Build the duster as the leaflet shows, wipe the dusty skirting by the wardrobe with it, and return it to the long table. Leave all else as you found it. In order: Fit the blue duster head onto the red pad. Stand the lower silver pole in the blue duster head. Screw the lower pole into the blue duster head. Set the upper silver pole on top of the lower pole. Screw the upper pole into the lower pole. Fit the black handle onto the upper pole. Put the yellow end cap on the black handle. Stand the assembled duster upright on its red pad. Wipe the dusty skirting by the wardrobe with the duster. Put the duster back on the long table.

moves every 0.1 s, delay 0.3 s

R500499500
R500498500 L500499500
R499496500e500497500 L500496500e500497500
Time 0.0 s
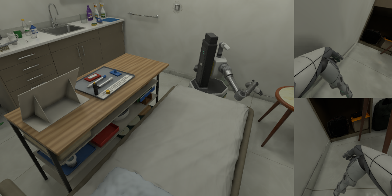C536 R881830753547565559570514430104t509490633i525612635m507613635r489613631e778796679 L828847866516566427402501479104t509510633i525388635m507387635r489387631e715829932

R499492500e500493500 L500492500e500493500
R500489500e500490500 L500489500e500489500
R500486500e500487500 L500486500e500486500
R500483500e500484500 L499483500e500483500
R499479500e500481500 L499480500e500480500
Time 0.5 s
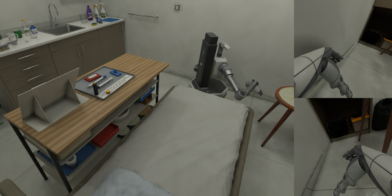C536 R881828753547565559570514430104t509490633i525612635m507613635r489613631e778793679 L829845866516566427402501479104t509510633i525388635m507387635r489387631e716827932

R499476500e501478500 L500477500e500479500
R500473500e501476499 L500474501e501478501
R500474501e502477500 L500474501e501478501
R500474501e501477500 L500475500e501478501
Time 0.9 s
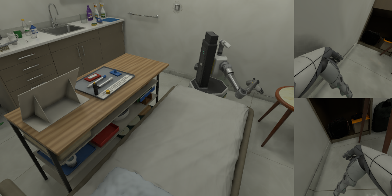C536 R881821752547565560570514430104t509490633i525612635m507613635r489613631e778785678 L828838866516566427402501479104t509510633i525388635m507387635r489387631e716819932

R500477500e500478500 L500477500e500478500
R500477500e500478500 L499477500e500478500
R499477501e500478500 L499478500e500478500
R499476501e500478500 L499478500e500478500
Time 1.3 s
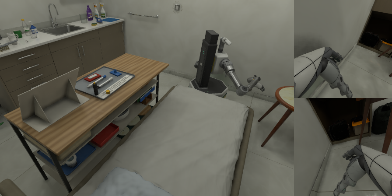C536 R881810753547565559570514429104t509490633i525612635m507613635r489613631e779776678 L829827866516566427402501479104t509510633i525388635m507387635r489387631e716809933

R499477500e500478500 L500478500e500478500
R500477500e500478500 L500477500e500478500
R500478500e500479500 L500478500e500478500
R500478500e500479500 L499478501e500478500
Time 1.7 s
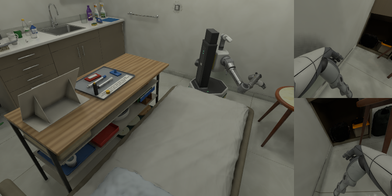C536 R881800753547565559570514430104t509490633i525612635m507613635r489613631e779766678 L828818866516566427402501479104t509510633i525388635m507387635r489387631e716800933

R499478500e500479500 L499478501e500478500
R499478500e500479500 L500479500e500479500
R499477501e501478500 L500478500e501479500
R500477501e501479500 L500477500e500479500
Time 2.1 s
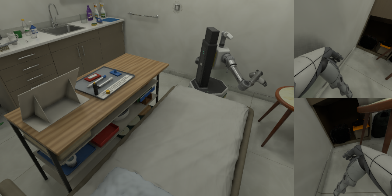C536 R881791752547565559570514430104t509490633i525612635m507613635r489613631e779757678 L828808866516566427402501479104t509510633i525388635m507387635r489387631e716791933

R500478500e500479500 L499478500e500478500
R500477500e500478500 L499478500e500478500
R499477500e500478500 L499478500e500478500
R499478500e500479500 L500478501e500479500
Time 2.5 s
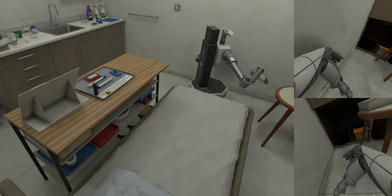C536 R881782753547565559570514430104t509490633i525612635m507613635r489613631e779748678 L829799866516566427402501479104t509510633i525388635m507387635r489387631e716782933

R499479500e500480500 L500479501e500479500
R500477501e501479500 L500478500e501479500
R500477501e500479500 L499478500e500479500
R499479500e500480500 L499479500e500479500
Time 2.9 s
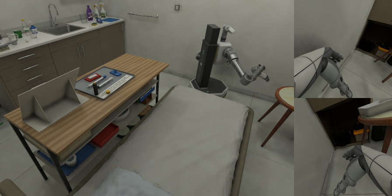C536 R881773752547565559570514430104t509490633i525612635m507613635r489613631e779739678 L828790866516566427402501479104t509510633i525388635m507387635r489387631e716773933

R499479500e500480500 L500479500e500479500
R499477500e500478500 L500477500e501479500
R500477501e500479500 L499478500e500478500
R499478500e500479500 L499479501e500478500
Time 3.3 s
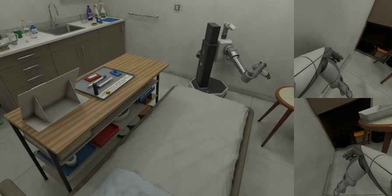C536 R881764752547565559570514430104t509490633i525612635m507613635r489613631e779730678 L828781866516566427402501479104t509510633i525388635m507387635r489387631e716764933

R499477500e501478500 L500478501e500479500
R499477500e501478500 L500477500e501479500
R500478501e500480501 L499478500e500479500
R500479501e500480501 L499479500e500478500
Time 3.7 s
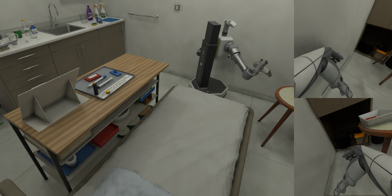C536 R881755752547565559570514430104t509490633i525612635m507613635r489613631e779721678 L829772866516566427402501479104t509510633i525388635m507387635r489387631e716755933

R499477500e500478500 L499478500e500478500
R499476500e500478500 L500477500e501478500
R499476500e500478500 L500477501e500478500
R500478501e501478500 L499478501e500478500
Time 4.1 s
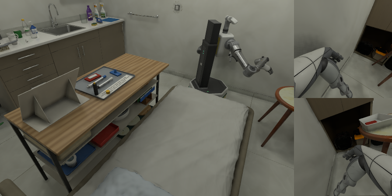C536 R881746753547565560570514430104t509490633i525612635m507613635r489613631e779712678 L828763866516566427402501479104t509510633i525388635m507387635r489387631e716745933

R500479500e500479500 L499479500e500479500
R499481500e499481501 L499481500e500479500
R499484500e499483501 L500484500e499480499
R499487501e499486501 L499488500e499484499
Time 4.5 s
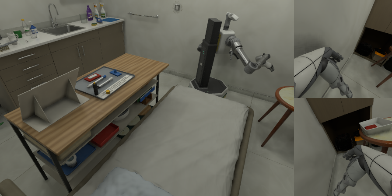C536 R881737753547565560570514430104t509490633i525612635m507613635r489613631e779702678 L828754866516566427402501479104t509510633i525388635m507387635r489387631e716736933

R499491500e500491500 L499492500e500491499
R499495500e500496500 L499495501e500496500
hold
hold
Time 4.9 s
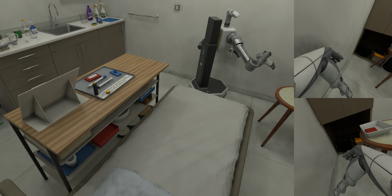C536 R881731753547565560570514430104t509490633i525612635m507613635r489613631e778697679 L828748866516566427402501479104t509510633i525388635m507387635r489387631e715730932

hold
R499497500 L500498500
R499495500e501496500 L500495500e501497500
R499491501e501492500 L499491500e500492500
R499486501e501488501 L499487500e500487500
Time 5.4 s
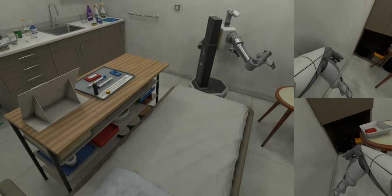C536 R881730752547565560570514430104t509490633i525612635m507613635r489613631e778696679 L828747866516566427402501479104t509510633i525388635m507387635r489387631e715729932

R499482501e500484500 L499483500e500483500
R500479500e500480500 L500479501e501480500
R500475500e501477500 L499476501e501478501
R499472500e502475499 L499472500e502478502
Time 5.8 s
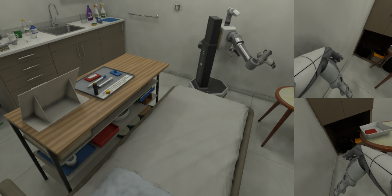C536 R881726753547565559570514430104t509490633i525612635m507613635r489613631e778691679 L829743866516566427402501479104t509510633i525388635m507387635r489387631e715724932

R499473501e502476499 L499473500e502479501
R499476501e501479500 L500476500e501479500
R499478501e500479500 L500479501e500478500
R499478500e500479500 L499479501e500478500
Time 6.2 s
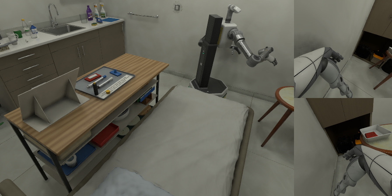C536 R881716752547565559570514429104t509490633i525612635m507613635r489613631e779681678 L828733866516566427402501479104t509510633i525388635m507387635r489387631e716715933

R499477500e500479500 L499478500e500479500
R499476500e501478500 L499477500e501479500
R499477501e501479500 L499478500e500479500
R500479501e501480501 L499479501e500479500
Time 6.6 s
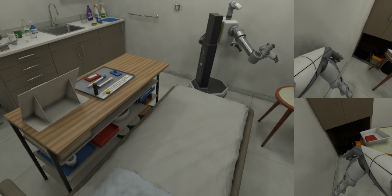C536 R881707752547565559570514430104t509490633i525612635m507613635r489613631e779672678 L829724866516566427402501479104t509510633i525388635m507387635r489387631e716706933

R500478501e501479500 L499478501e500479500
R499478500e500479500 L499478500e501479500
R499479500e500480500 L499479500e501479500
R499478500e500479500 L499479500e501479500
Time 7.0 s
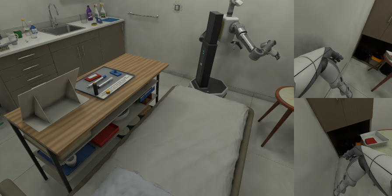C536 R881698753547565559570514430104t509490633i525612635m507613635r489613631e779663678 L829715866516566427402501479104t509510633i525388635m507387635r489387631e716697933

R499477501e500479500 L500479501e501479500
R499477501e500479500 L500478501e501479500
R499478501e500479500 L499478501e500479500
R499478500e500479500 L499478500e500479500
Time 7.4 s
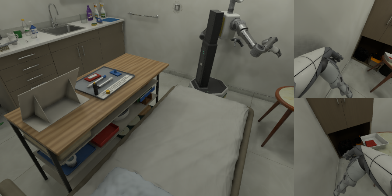C536 R881689752547565559570514430104t509490633i525612635m507613635r489613631e779654678 L829706866516566427402501479104t509510633i525388635m507387635r489387631e716688933

R499478500e500479500 L499478500e500479500
R499478500e500479500 L499478500e501478500
R499477501e501478500 L499478501e500478501
R499477501e501478500 L499478501e501478501
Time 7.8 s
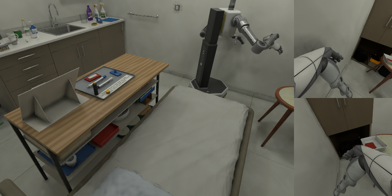C536 R881680752547565559570514430104t509490633i525612635m507613635r489613631e779645678 L829697866516566427402501479104t509510633i525388635m507387635r489387631e716679933

R499477501e500479500 L499478500e500479500
R499478500e500479500 L499478500e500479500
R499478500e500479500 L499478500e500479500
R499478500e500479500 L499478501e500479500
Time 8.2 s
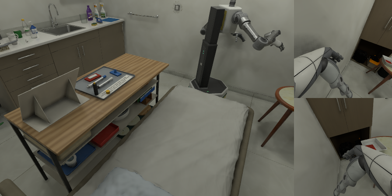C536 R881671753547565559570514430104t509490633i525612635m507613635r489613631e779636678 L829688866516566427402501479104t509510633i525388635m507387635r489387631e716670933

R499481501e500481501 L499481501e500479499
R499484501e499483502 L499485500e499480499
R499489501e499488501 L499489500e499486499
R499493500 Le500493500
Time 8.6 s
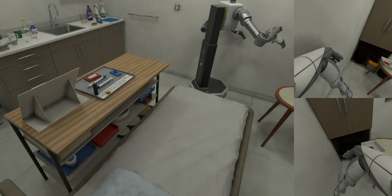C536 R881662752547565559570514430104t509490633i525612635m507613635r489613631e779627678 L829679866516566427402501479104t509510633i525388635m507387635r489387631e716661933

hold
R499498500
hold
L499498501
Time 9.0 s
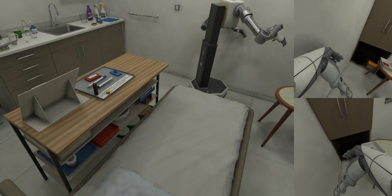C536 R881658752547565560570514430104t509490633i525612635m507613635r489613631e778624679 L829675866516566427402501479104t509510633i525388635m507387635r489387631e715657932

hold
L499499500
L500500495500500501500
L503502487499499504500e514506499
L505503478499499507500e526509500
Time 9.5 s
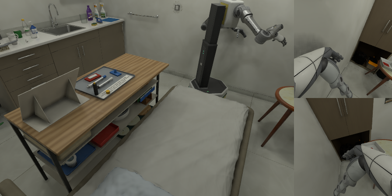C536 R881658752547565559570514430104t509490633i525612635m507613635r489613631e778624679 L829675866516566427402501479104t509510633i525388635m507387635r489387631e715657932

L507505471499498510500e536512500
L508504465500496512500e545514497
L509502462501494512500e555514496
L510500462503491510500e562511495
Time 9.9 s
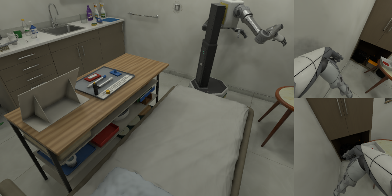C536 R881658752547565559570514429104t509490633i525612635m507613635r489613631e778624679 L830677859512567427403494478104t509510633i525388635m506387635r489387631e725661931

L510496464505488508500e569508494
L510491468505485504500e572502492
L510486473505483500500e574497491
L504505506499499502500 B500500500
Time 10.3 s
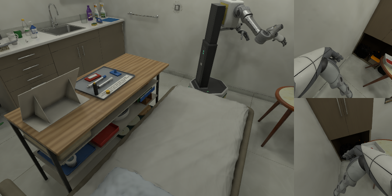C536 R881658752547565559570514429104t509490633i525612635m507613635r489613631e778624679 L834678843510570430408479466104t509510633i525388635m506387635r489387631e749666928

hold
hold
hold
hold
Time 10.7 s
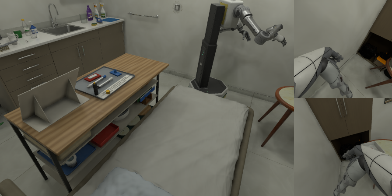C536 R881658752547565560570514430104t509490633i525612635m507613635r489613631e779624679 L834678838513572432412477459104t509510633i525388635m506387635r489387631e752667927

L500500502
Le496504492
Le493507488
Le492507487
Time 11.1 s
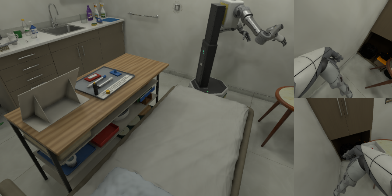C536 R881658753547565560570514430104t509490633i525612635m507613635r489613631e779624679 L834678838513572432412477459104t509510633i525388635m506387635r489387631e752667927

hold
hold
hold
hold
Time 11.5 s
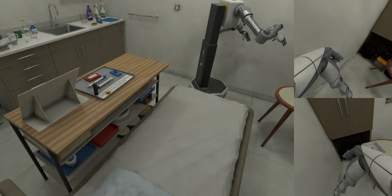C536 R882658754547565560570514430104t509490633i525612635m507613635r489613631e779624679 L834678839513572432412476459104t509510633i525388635m506387635r489387631e749669923

hold
Le492506488
Le481512472
Le475514462
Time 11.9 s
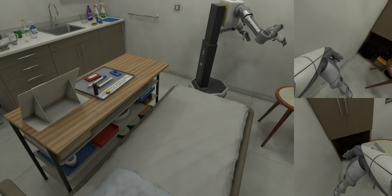C536 R881658753547565560570514430104t509490633i525612635m507613635r489613631e779624679 L834678839513572432412477459104t509510633i525388635m506387635r489387631e749669923

Le476512459
Le479510459
Le487506473
hold
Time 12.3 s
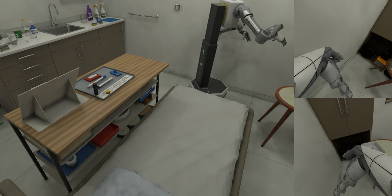C536 R881658753547565560570514430104t509490633i525612635m507613635r489613631e779624679 L834678839512572432412477459104t509510633i525388635m506387635r489387631e740674909

hold
hold
hold
B499501500
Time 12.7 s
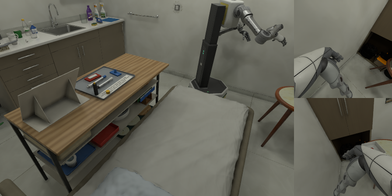C536 R881658753547565560570514430104t509490633i525612635m507613635r489613631e779624679 L834678839513572432412477459104t509510633i525388635m506387635r489387631e736675903

B494507497
B484517492
B474528487
B466536484
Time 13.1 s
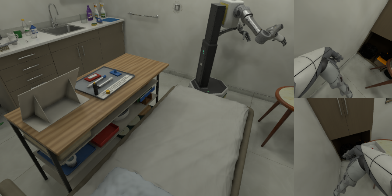C536 R881658753547565560570514430104t509490633i525612635m507613635r489613631e778624679 L834678839513572432412477459104t509510633i525388635m506387635r489387631e736675903

B462540482
B462540483
B467535485
B476526488
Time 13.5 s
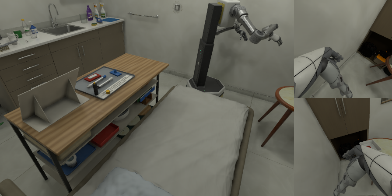C536 R866658759549565558567514427104t509490633i525612635m507613635r489613631e758624691 L822678847510572431410477463104t509510633i525388635m506387635r489387631e725675917

B488514493
B495505498
B493503500
B486508499
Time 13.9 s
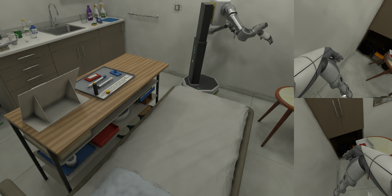C536 R849657767552565556564513424104t509490633i525612635m507613635r489613631e742624701 L810677856507572431409477466104t509510633i525388635m506387635r489387631e718675927

B478513499
B470518498
B463521498
B457525497
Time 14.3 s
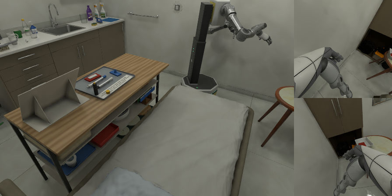C536 R847659767551565556564515424104t509490633i525612635m507613635r489613631e736624704 L807678857507572431409476466104t509510633i525388635m506387635r489387631e712675930

B452528497
B448531497
B444533497
B441535497
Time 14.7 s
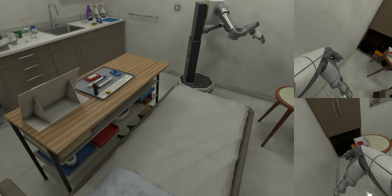C536 R829658777552565555563514424104t509490633i525612635m507613635r489613631e718624714 L790678867506572431408477467104t509510633i525388635m506387635r489387631e696675941

B438536496
B438537496
B438537496
B438536496
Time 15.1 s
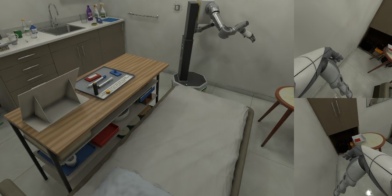C536 R805658791553565555563514423104t509490633i525612635m507613635r489613631e692624729 L767678881506572431408477468104t509510633i525388635m506387635r489387631e672675956

B439536496
B442535497
B445532497
B450529497
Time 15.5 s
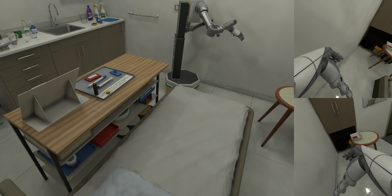C536 R778658805553565554562514423104t509490633i525612635m507613635r489613631e665624745 L741678896505572431408477469104t509510633i525388635m506387635r489387631e648675972

B455527497
B461523498
B467519498
B473516498
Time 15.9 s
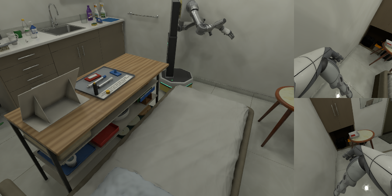C536 R755658819554565554561514422104t509490633i525612635m507613635r489613631e643624758 L719678909505572431408477470104t509510633i525388635m506387635r489387631e628675986

B480512499
B488507499
hold
B496499499
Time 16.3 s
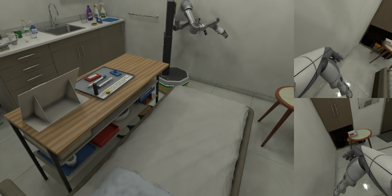C536 R742658826554565553561514422104t509490633i525612635m507613635r489613631e631624766 L706678917504572431407477470104t509510633i525388635m506387635r489387631e617675993

B493497498
B487496496
B482494494
R496497502 B476492492
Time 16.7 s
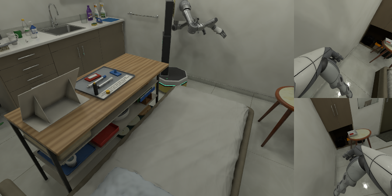C536 R740658827554565553560514421104t509490633i525612635m507613635r489613631e628624766 L704678918504572431407476471104t509510633i525388635m506387635r489387631e614675993

B471491490
B466489488
B462488487
B457486486
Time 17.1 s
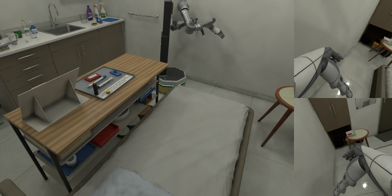C536 R729658822555565552559514420104t509490633i525612635m507613635r489613631e614624763 L695678914502572431407477473104t509510633i525388635m506387635r489387631e606675991

B453485484
B449484483
B445483482
B442482481
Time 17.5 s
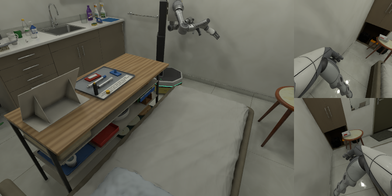C536 R709658813557565550556514418104t509490633i525612635m507613635r489613631e590624758 L678678906500572431406477476104t509510633i525388635m506387635r489387631e591675986

B439481479
B437480478
B433479477
B431479477
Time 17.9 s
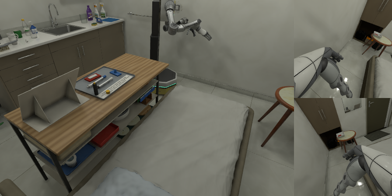C536 R679658802560565547551514415104t509490633i525612635m507613635r489613631e557624753 L654678896496572431405477481104t509510633i525388635m506387635r489387631e571675981

B430479476
B428478475
B427477475
B427477476
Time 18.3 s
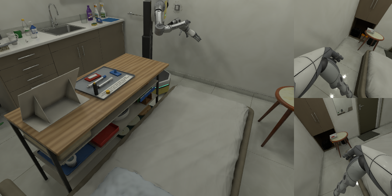C536 R642658790563565543545514412104t509490633i525612635m507613635r489613631e517624750 L624678886491572431404477488104t509510633i525388635m506387635r489387631e547675976

B426477476
B427478475
B428478475
B428478476
